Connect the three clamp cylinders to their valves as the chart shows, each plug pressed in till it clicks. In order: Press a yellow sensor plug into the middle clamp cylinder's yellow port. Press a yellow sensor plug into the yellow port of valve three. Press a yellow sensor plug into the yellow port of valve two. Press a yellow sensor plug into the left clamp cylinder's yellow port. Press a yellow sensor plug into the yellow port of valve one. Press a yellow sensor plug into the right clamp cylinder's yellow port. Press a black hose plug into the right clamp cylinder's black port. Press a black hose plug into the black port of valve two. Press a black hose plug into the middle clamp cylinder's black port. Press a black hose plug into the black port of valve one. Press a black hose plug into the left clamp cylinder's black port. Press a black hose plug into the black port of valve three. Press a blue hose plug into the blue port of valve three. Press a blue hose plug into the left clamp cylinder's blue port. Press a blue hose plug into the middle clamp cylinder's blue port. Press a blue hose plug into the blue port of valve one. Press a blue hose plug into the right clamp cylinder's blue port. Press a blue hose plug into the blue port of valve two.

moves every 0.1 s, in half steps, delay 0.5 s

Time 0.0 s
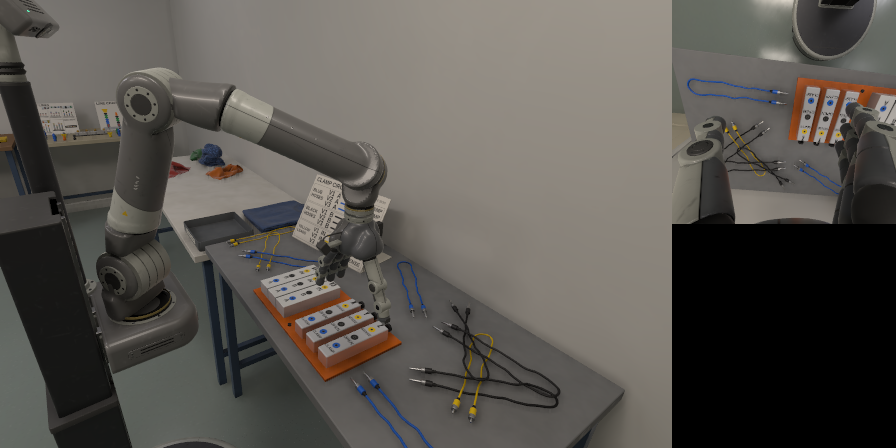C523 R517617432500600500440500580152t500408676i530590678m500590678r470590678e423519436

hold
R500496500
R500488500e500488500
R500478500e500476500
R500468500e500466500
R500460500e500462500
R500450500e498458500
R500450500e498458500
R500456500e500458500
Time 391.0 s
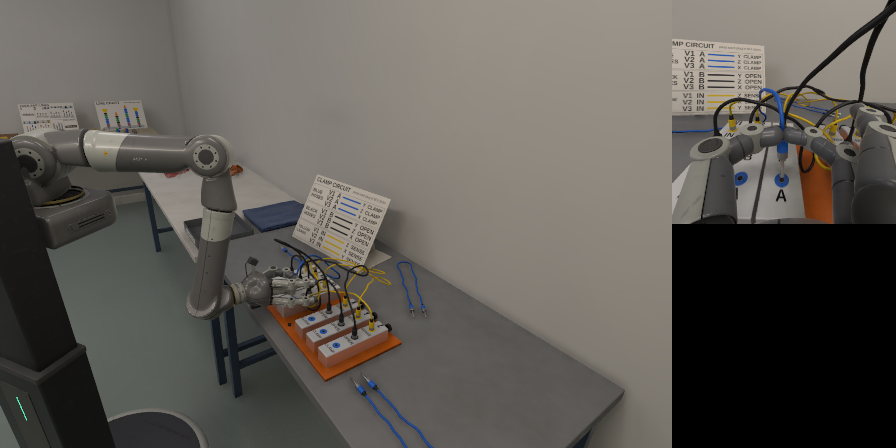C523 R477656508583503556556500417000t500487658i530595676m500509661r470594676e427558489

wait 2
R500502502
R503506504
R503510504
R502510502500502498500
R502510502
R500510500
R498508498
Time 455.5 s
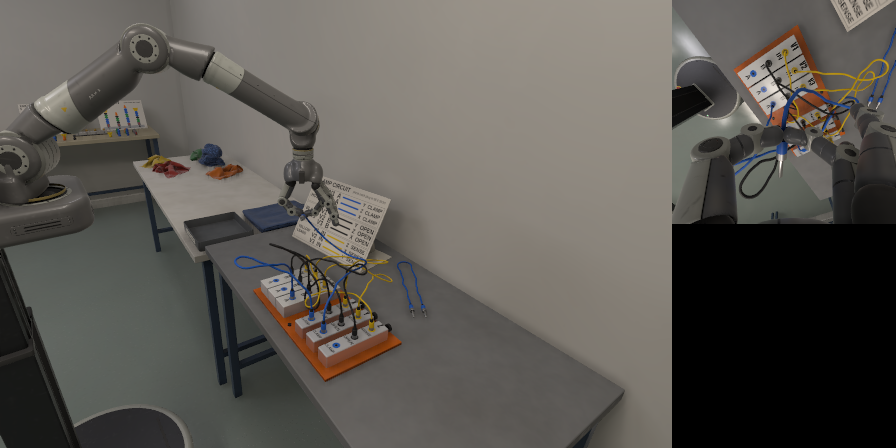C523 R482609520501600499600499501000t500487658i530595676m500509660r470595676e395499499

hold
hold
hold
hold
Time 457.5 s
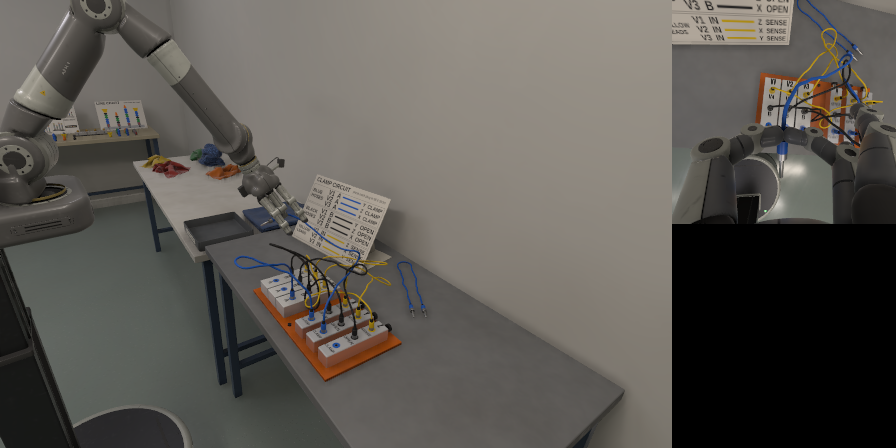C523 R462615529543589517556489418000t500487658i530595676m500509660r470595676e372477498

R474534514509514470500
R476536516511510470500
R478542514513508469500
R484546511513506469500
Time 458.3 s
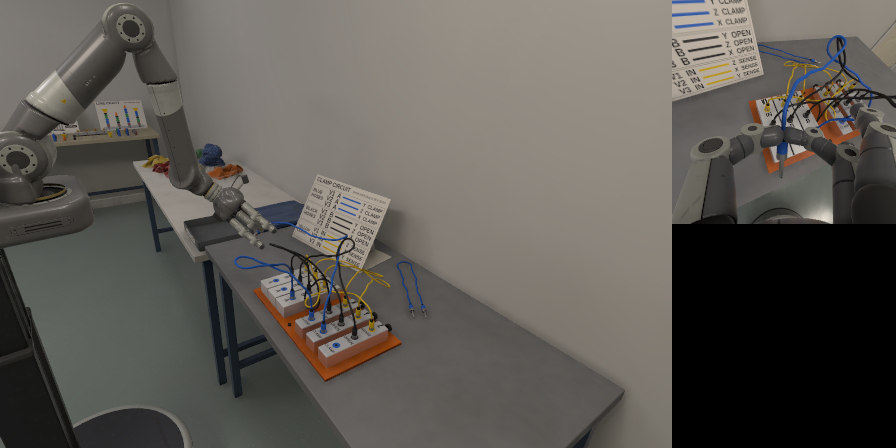C523 R448628534581558508516490402000t500487658i530595676m500509660r470595676e382491514

R528566487509498468500
R537562488509498468500
R537552492507498470500
R536540496506498475500
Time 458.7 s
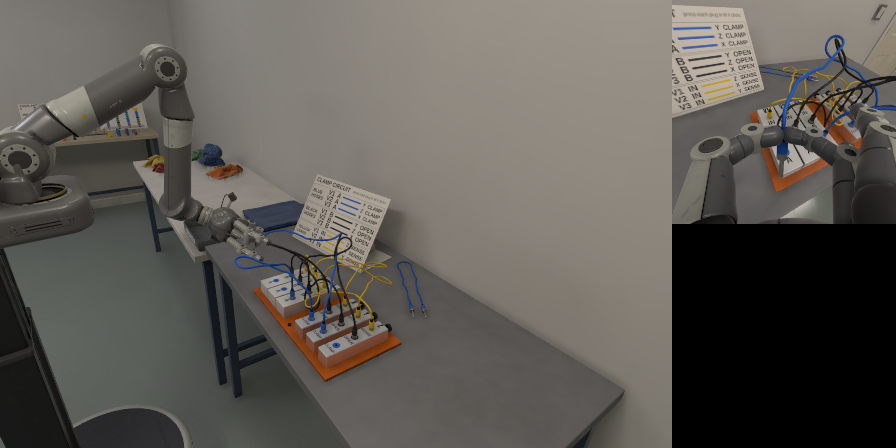C523 R447638534591540510513495401000t500487658i530595676m500509660r470595676e391508523

R530526499505500481500
R520516501502500488500
R512508500501500492500
hold
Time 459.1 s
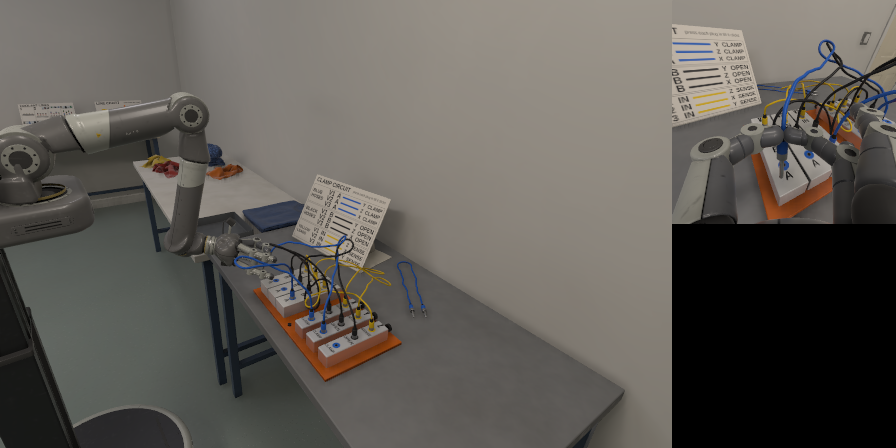C523 R455652531598514513514499401000t500487658i530595676m500509660r470595676e402544529

hold
hold
hold
hold
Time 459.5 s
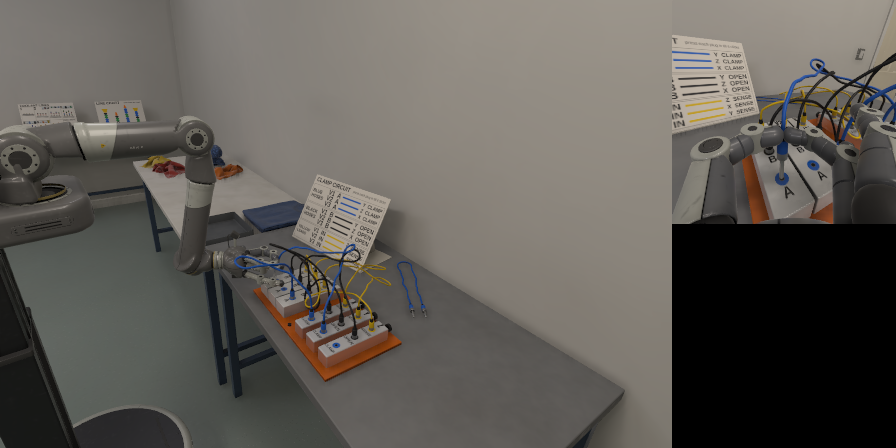C523 R460655531599504514514500401000t500487658i530595676m500509660r470595676e403554529

hold
hold
hold
hold
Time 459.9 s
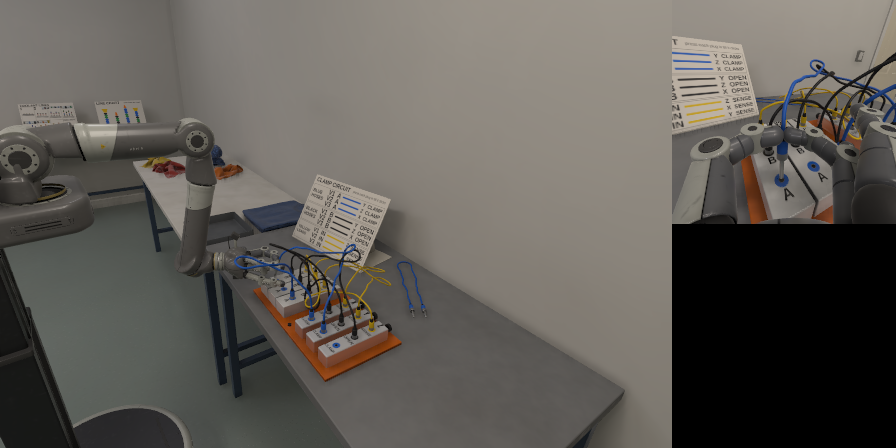C523 R460655531599503514514500401000t500487658i530595676m500509660r470595676e403555529

R506502499
R512506500
R512506502
R510506500
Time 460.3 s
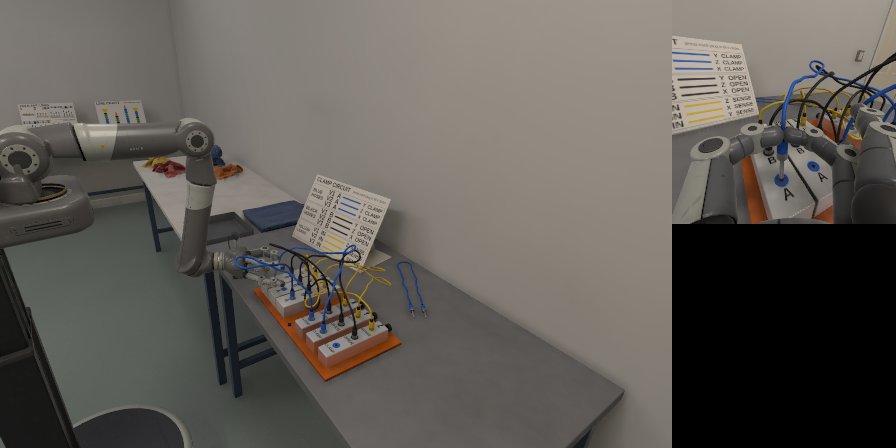C523 R460655531599503514514500401000t500487658i530595676m500509660r470595676e403555529

hold
R500500500
hold
hold
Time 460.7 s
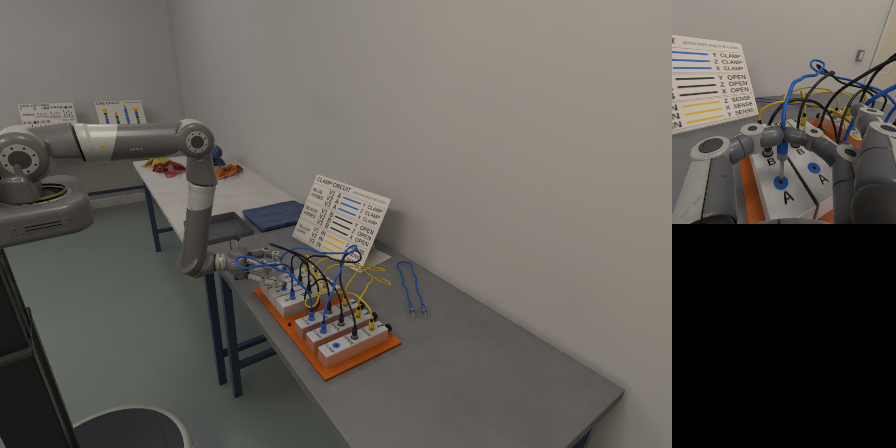C523 R462656531599503514514500401000t500487658i530595676m500509660r470595676e403556528

hold
hold
hold
hold
hold
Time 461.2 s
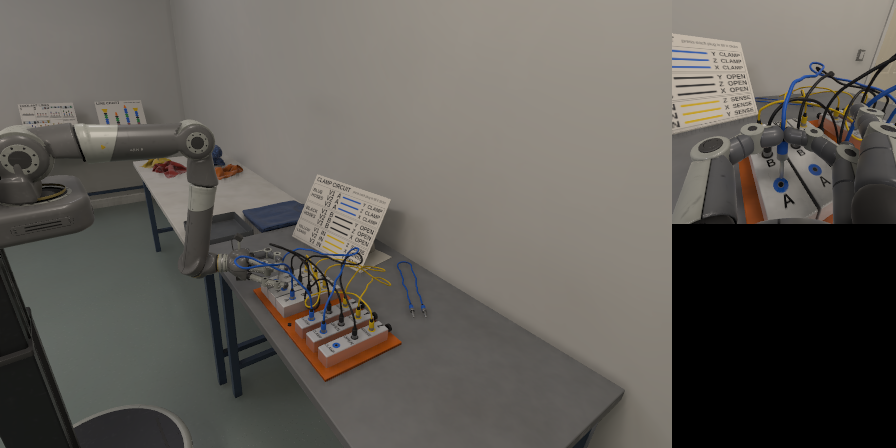C523 R463657531599503514514500401000t500487658i530595676m500509660r470595676e403557528

R500500498
hold
hold
hold
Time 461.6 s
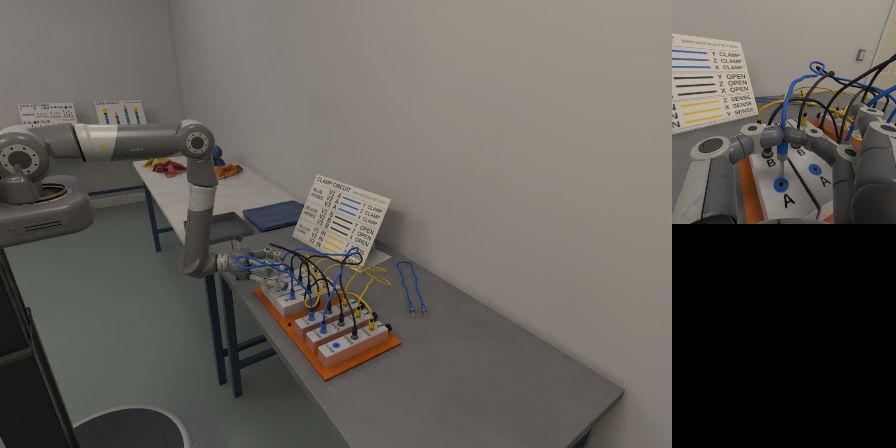C523 R463657531599503514514500401000t500487658i530595676m500509660r470595676e403556528

R498500500500498500500
R494502501500496500500
R494506499500494500500
R494508501
R496508501502498500500
R496508501
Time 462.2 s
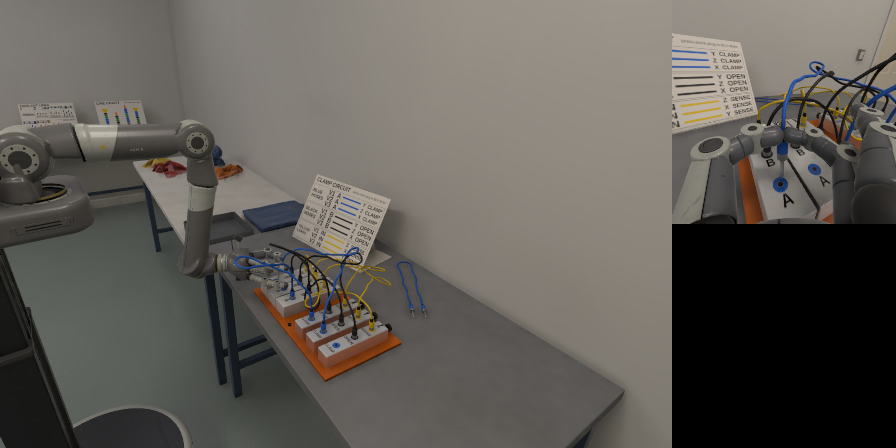C523 R463657531599503514514500401000t500487658i530595676m500509660r470595676e403557528

R496506499
R491504497
R489502498
R488502498
